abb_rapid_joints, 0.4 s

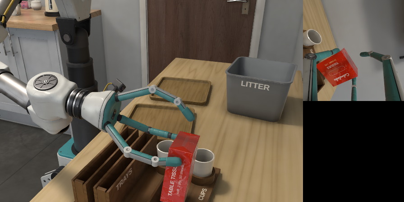R joints -4 56 1 75 -17 16 118, 664 -635 200, 99 5 -14, 14 -71 69, 91, tips 0 -59 199, 27 15 198, -55 34 199. Torso joints 406. Base. Camera 777 -1090 497, -33 84 -44, 93 36 -1
MoveAbsJ [-4.2,56.1,0.5,75.4,-17.5,15.9,118.0], vmax, fine, tool0;
g_MoveTo 90.9;
Set_thumb [0.0,-59.3,199.1];
Set_index [27.4,15.5,197.7];
Set_middle [-55.0,34.4,199.1];
Set_torso [405.9];
Set_base [0.0,0.0,0.0];

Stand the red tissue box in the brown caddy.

MoveAbsJ [-8.7,44.9,11.4,79.1,-13.2,14.0,118.0], vmax, fine, tool0;
g_MoveTo 75.5;
Set_thumb [1.0,-38.3,198.1];
Set_index [27.2,15.4,197.7];
Set_middle [-34.0,7.4,197.1];
Set_base [-0.1,-0.1,0.0];
